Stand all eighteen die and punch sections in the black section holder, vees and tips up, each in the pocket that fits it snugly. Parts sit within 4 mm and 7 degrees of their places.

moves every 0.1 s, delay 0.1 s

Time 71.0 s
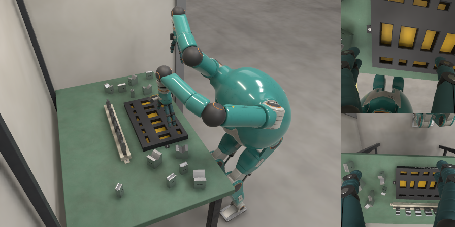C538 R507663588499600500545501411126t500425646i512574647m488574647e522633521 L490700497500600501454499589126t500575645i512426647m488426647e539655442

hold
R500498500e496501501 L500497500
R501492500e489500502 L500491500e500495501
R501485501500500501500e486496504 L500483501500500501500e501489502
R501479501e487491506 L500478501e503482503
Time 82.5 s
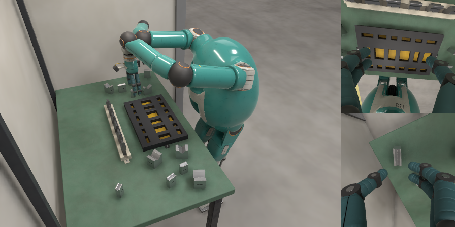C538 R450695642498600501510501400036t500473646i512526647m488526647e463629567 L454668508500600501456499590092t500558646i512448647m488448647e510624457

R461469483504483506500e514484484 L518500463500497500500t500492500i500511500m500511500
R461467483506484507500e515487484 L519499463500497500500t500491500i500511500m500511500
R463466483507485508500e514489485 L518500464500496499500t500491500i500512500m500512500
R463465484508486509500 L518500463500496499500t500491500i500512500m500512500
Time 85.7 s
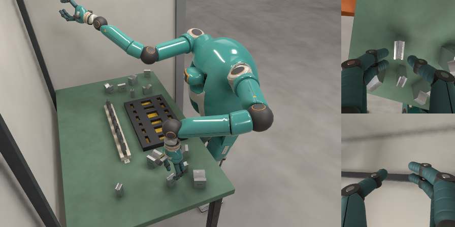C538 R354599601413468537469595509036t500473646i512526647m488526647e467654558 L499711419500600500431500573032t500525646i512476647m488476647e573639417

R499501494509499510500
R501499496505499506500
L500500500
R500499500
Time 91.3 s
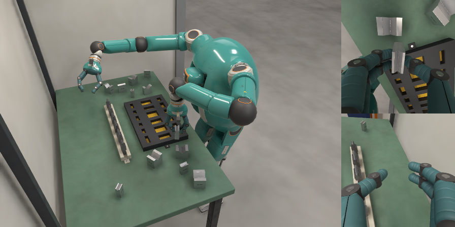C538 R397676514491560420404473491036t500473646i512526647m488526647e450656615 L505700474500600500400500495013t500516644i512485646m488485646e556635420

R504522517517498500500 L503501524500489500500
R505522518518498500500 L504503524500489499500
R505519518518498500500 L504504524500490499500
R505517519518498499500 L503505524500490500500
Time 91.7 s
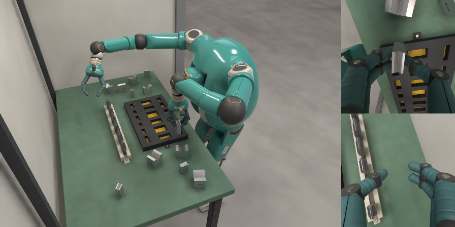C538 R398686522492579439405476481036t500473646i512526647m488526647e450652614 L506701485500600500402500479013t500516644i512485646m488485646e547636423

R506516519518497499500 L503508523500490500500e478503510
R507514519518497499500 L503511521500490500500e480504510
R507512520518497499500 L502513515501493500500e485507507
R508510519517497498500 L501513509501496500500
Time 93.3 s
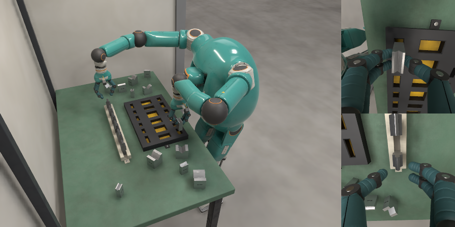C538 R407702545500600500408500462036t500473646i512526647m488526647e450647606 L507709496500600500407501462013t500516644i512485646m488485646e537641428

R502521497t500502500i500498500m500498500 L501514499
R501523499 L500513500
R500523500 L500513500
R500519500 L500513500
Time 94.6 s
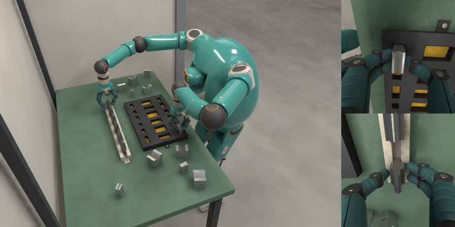C538 R407718544500600500407500462025t500478646i512520647m488521647e450655606 L507718496501600500407501462014t500516645i512485646m488485646e536646427

Rt500505500i500494500m500495500 Lt500502500i500498500m500498500
Rt500499500i500497500m500495500 L500500500500500500500t500502500i500497500m500497500
Ri500499499m500495500 L500497500t500503500i500496500m500496500
Rt500514495i500490496m500492497 L500487500t500509500i500492500m500492500
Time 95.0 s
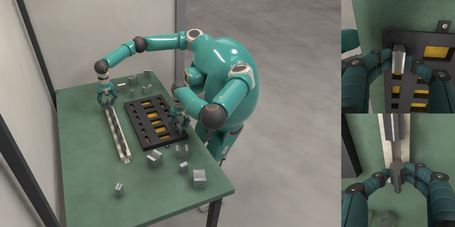C538 R407718544500600500407500462022t500478646i512517647m488517647e450655606 L507718496501600501408501462020t500519645i512482646m488482646e536646427

R500498500t500527488i500481492m500484493 L496476499
R500488500t500535481i500474488m500477489 L481472496t500505500i500495500m500495500
R500474500m500476488 L465474493i500497500
R500462500t500532482 L454481490
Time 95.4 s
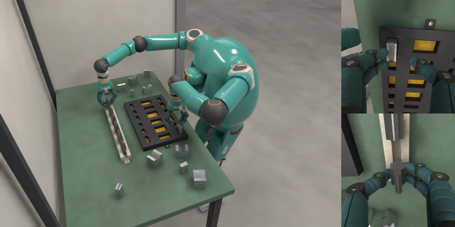C538 R407715544499600500407499462017t500482645i512517646m488517647e450654606 L502708494501600501408501462035t500527645i512475646m488475646e536641428

R503457499t500531483i500473488m500475488e499476500 L450490489m500499500
R515462496e500478504 L448495488e482498512
R529472493e501485508 L448497488
R539484490e501492509 L448498489
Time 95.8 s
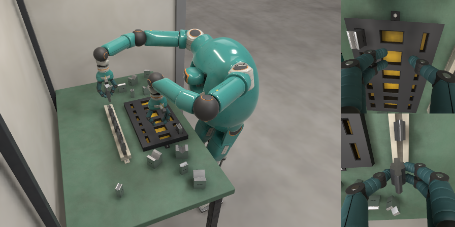C538 R412699543499600500407499462017t500482645i512517647m488517646e450645607 L479703489502600501408502462036t500527645i512474646m488474646e530639432

R544493490501500499500e500496508 L448500488
R545500489e499500505 L448502488
R544501489e500500503 L447501488499500502500
R544505489 L447501488
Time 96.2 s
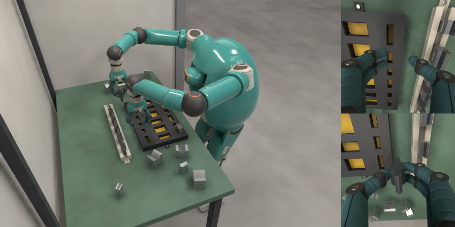C538 R434696538500600501407500462017t500482645i512516647m488517646e450643611 L454703483502600501408502462036t500527645i512474646m488474646e517642443

R540511490 L449503489
R525519494 L459507491
R510521497 L470507493
R502513499 L484505496
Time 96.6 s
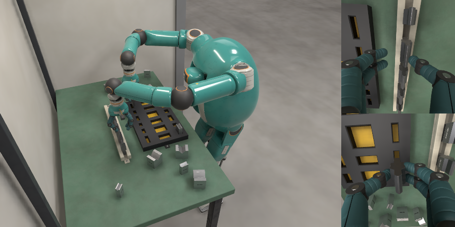C538 R445704536500600501407500462017t500482645i512516647m488517646e450647610 L436705479502600501408502462036t500527645i512474646m488474646e507645456

R501504500 L495502499
R501499500
hold
hold
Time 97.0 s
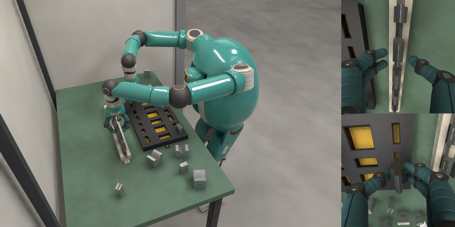C538 R446705536500600501407500462017t500482645i512516647m488517646e450648610 L435706478501600501408501462036t500527645i512474646m488474646e506645457

hold
R500510500498500502500 L500506501500499501500t500498500i500502500m500502500
R501519500496500504500 L500511501t500488497i500510498m500510498
R501519501 L500517501499500501500t500497500i500502500m500503500
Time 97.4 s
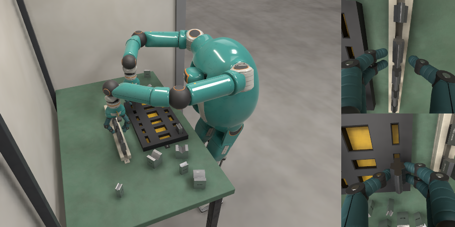C538 R446709535498600498407497462017t500482645i512516647m488517646e450650612 L435709479500600500408500461030t500524644i512477646m488477646e506646457

R500513501 L499520501t500487496i500511497m500511497
R500512500 L500520501t500504502i500497501m500497501
R500512500 L500516500
R500512500 L500510500t500509503i500494502m500494502
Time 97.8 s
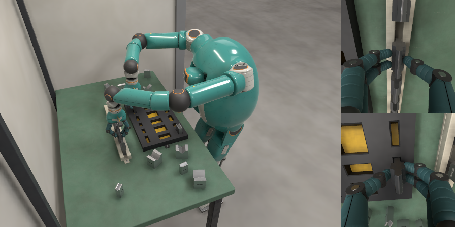C538 R446715536497600497408496462017t500482645i512516647m488517646e450653612 L434716479499600500408499461026t500521645i512479646m488479646e506650457

R500512500 Lt500504501
R500507500 Lt500501500i500499500m500499500
hold
hold
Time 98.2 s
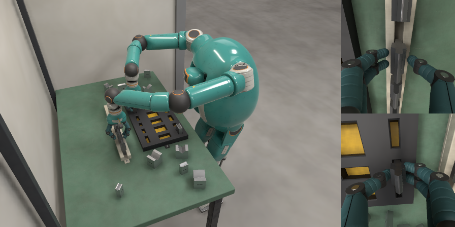C538 R446718536497600497407496462017t500482645i512517647m488517646e450655612 L434717479499600500408499461031t500525646i512476647m488476647e506651457

hold
Rt500524489i500479491m500480491 L500501499t500496500i500504500m500504500
R500500500t500508497i500493498m500493498 L501502499t500495500i500505500m500505500
Rt500499500i500501500m500501500 Lt500495500m500505500
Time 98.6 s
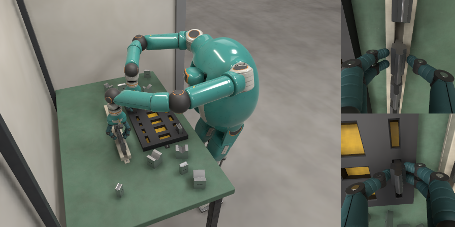C538 R446718536497600497407496462018t500482645i512517647m488517647e450655612 L434718479499600500408499461025t500522646i512479646m488479647e506651457

Rt500498500i500502500m500502500 Lt500495500i500505500m500505500
Rt500497500i500503500m500503500 Lt500500499i500505500m500505500
R500499500t500497500i500504500m500504500 Lt500499500i500501500m500501500
R500491500t500493500i500508500m500507500 Lt500486495i500508497m500509496
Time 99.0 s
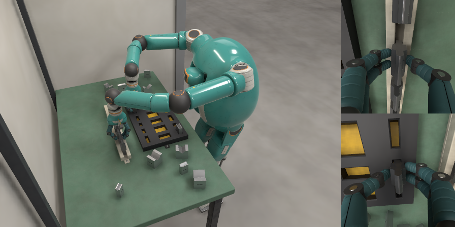C538 R446718536497600497408496462025t500478645i512520647m488520647e450655612 L435718479499600500408499461022t500521646i512482647m488482647e506651457

R500481500t500495501i500506500e499486501 L499497500t500474488i500517493m500518492
R500471500 L500487500t500467481i500525488m500525488
R499465499t500499500 L500472500t500469482
R492470491 L500458500500500500500t500469483m500526488
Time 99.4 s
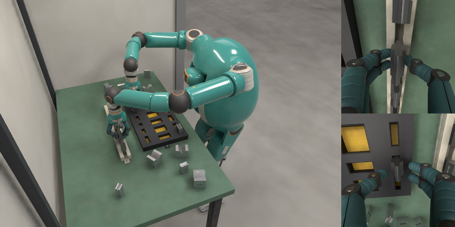C538 R445707535497600497408496462036t500473646i512526647m488526647e450648612 L434712478499600500408499461017t500517644i512482646m488482646e506648456

R483480482501500499500 L504453501i500526488
R476490476 L519462501
R473495473501500499500 L536476501
R474499473501500499500 L546488502501500499500
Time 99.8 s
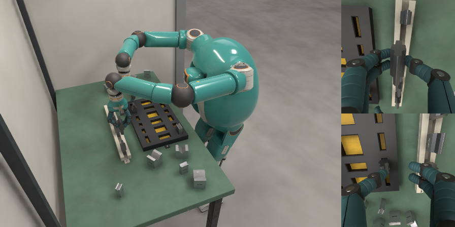C538 R436701526499600498407498462036t500473645i512526647m488526647e450646600 L442697479499600499408499461017t500517644i512482646m488482646e512639449

R474501473 L550496503
R473505474501500500500 L549506503
R474509475 L545513503
R482513481500500500500 L531519502
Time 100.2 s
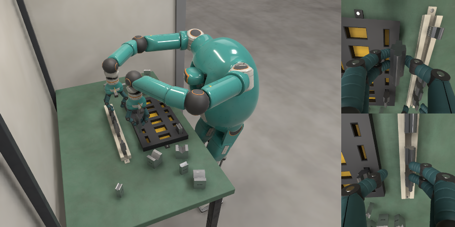C538 R426702515500600500407500462036t500473645i512526647m488526647e452647587 L461698480499600500408499461017t500517644i512482646m488482646e522638439

R489515489 L517520502
R494510496500500501500 L507513502
L502504501500501499500
hold
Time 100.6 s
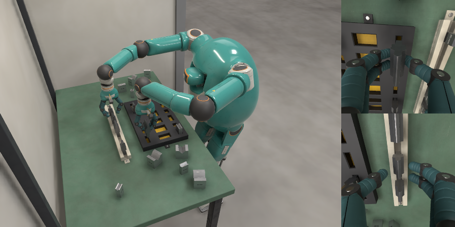C538 R421707511500600500407500462036t500473645i512526647m488526647e455649578 L468704481500600500408500462017t500517644i512482646m488482646e527641434

hold
R500505500i500499500m500499500 L499508499501500497500
R499511500500500499500t500506499i500494499m500495499 L498517498501500496500
R499517500t500502500i500497500m500497500 L499518499
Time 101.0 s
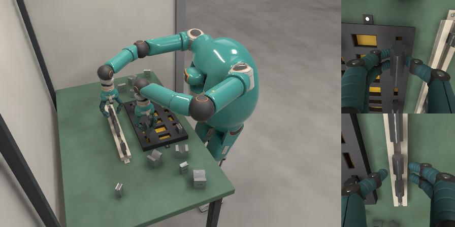C538 R421709511500600500407500462033t500474645i512525647m488525647e455651577 L468709481504600501408504462017t500517644i512482646m488482646e525644435

R499519500t500509498i500493498m500493498 L499513500
R500518500t500499500i500501500m500500501 L500510501500500500500
R501515500m500501500e501504500 L501510501t500470484
R500508500e501500500 L500512500
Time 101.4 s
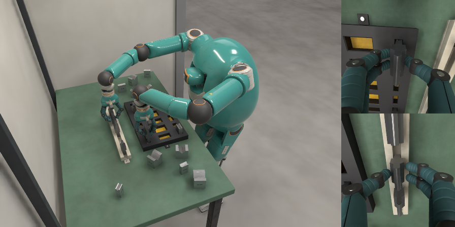C538 R421717511501600500407501462028t500477645i512522646m488522647e456654577 L467714481504600501408504462017t500517644i512482646m488482646e525647435

Rt500498501m500501500 L500512500
L500506500
L500501500
hold
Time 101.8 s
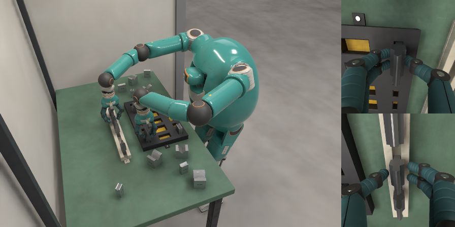C538 R421717511500600500407500462031t500475646i512524647m488523646e456654577 L467718481504600501408504462017t500517644i512482646m488482646e525648435

hold
R500502500t500505500i500495500m500495500 L500501500t500484494i500514495m500514495
R500503500 L500500500t500501500i500501500m500501500
R500502500t500505500i500495500m500495500 Lt500501500i500499500m500499500
Rt500505500i500495500m500495500 Lt500502500i500497500m500498500
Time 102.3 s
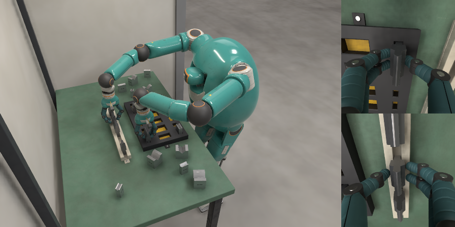C538 R421718511500600500407500462023t500479646i512520647m488519646e456655577 L467718481504600501408504462020t500519645i512481647m488481647e525648435

R500500500t500501500i500495500m500498500 L500500500t500503500i500497500m500497500
Rt500506498i500496499m500496499 L500498500t500508500i500492500m500492500
Rt500519492i500487495m500486495 L500491500t500517501i500485500m500484500
R500498500t500530485i500478490m500478490 L501483499t500521501i500480500m500480500
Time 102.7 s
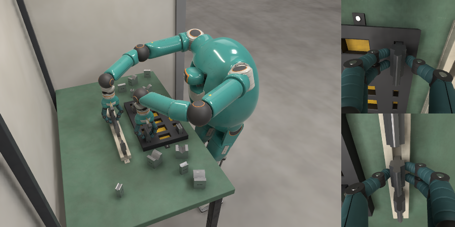C538 R421718511500600500407500462021t500480646i512518647m488518647e456655577 L467718481504600501408504462028t500523645i512477647m488477647e525648435

R500487500t500532482i500475488m500475488 L503480491500496500500t500516500
R500473500t500532482i500474488m500474488 L506483483500492500500
R500460500 L508489477500489501500
R504455501 L509496473500487501500
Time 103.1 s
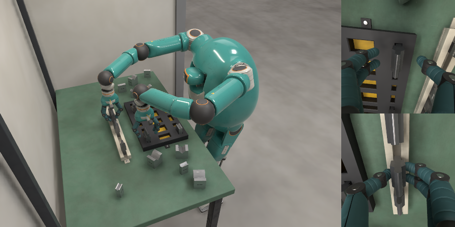C538 R421711511500600500407500462017t500483645i512517647m488517646e455650578 L469709476504600501411504455068t500543645i512458647m488458647e530644431

R518461505 L510499471499487501500
R532474511 L510500472499487501500e520494488
R541488515500500500500e492493532 L509500473500487501500e520494489
R545496516e494496530 L509500473500487501500
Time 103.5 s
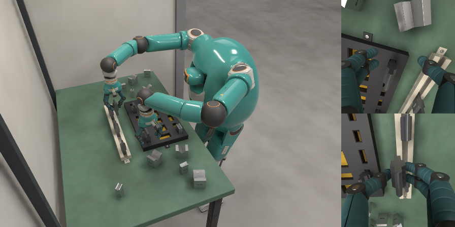C538 R431697514500600500407500462017t500483645i512517647m488517646e452644588 L473709463502600501422502438069t500544645i512458647m488458647e539642426

R545506515e495502525 L509502472499486501500
R542514513e496507519 L509505472499487500500
R528519509 L507506478499490500500
R514520505500500500500 L505506485499493501500
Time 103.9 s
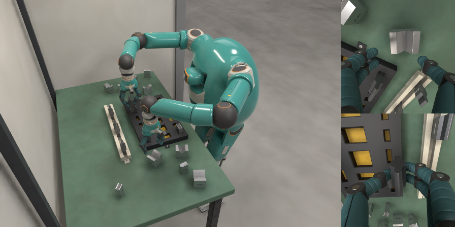C538 R449700521500600500408500462017t500483645i512517647m488517646e451646596 L477710451501600501436501423069t500544645i512458647m488458647e547641423

R506514502 L503506492500497500500
hold
hold
hold
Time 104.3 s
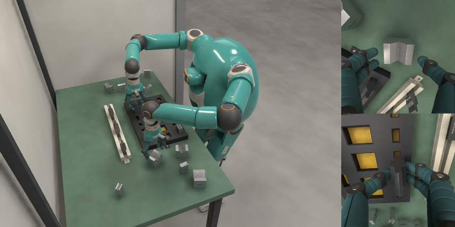C538 R451705522499600500407499462017t500483645i512517647m488517646e450648597 L478712448500600501439501421069t500544645i512458647m488458647e548642422

R501509500500499500500 L500503500t500499500
R502518501499499501500 L500506500499499501500t500494500i500504500m500504500
R502518501499500501500 L500511500t500498500i500502500m500502500
R500512500 L500513500t500493499i500506499m500506499
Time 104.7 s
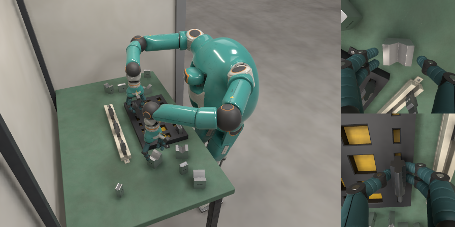C538 R452711522499600499408498461017t500483645i512517647m488517646e450650597 L478714448500600500440499420064t500541645i512459647m488459647e548643422

R500511499 L500513500t500501500i500499500m500499500
R500512500 L500511500i500499500m500499500
R500512500
R500511500 L500501501t500502500m500499500
